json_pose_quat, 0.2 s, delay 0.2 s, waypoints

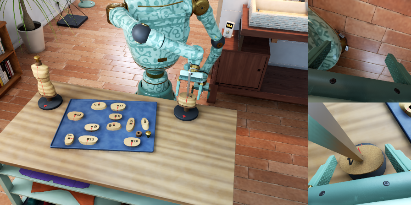R 545 10 959, 54 -34 -77, -54 -84 -1, 97. L 12 358 462, 0 0 -100, 47 88 0, 110. Base. Camera 1567 -459 1862, -73 21 -65, 28 96 0
{"right": {"position": [0.545, 0.010, 0.959], "rotation": [0.094, 0.902, -0.266, 0.328], "gripper": 0.097}, "left": {"position": [0.012, 0.358, 0.462], "rotation": [0.001, -0.244, -0.970, 0.001], "gripper": 0.110}, "base": [0.000, 0.000, 0.000]}

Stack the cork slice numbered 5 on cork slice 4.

{"right": {"position": [0.536, 0.015, 0.966], "rotation": [0.094, 0.902, -0.265, 0.327]}}
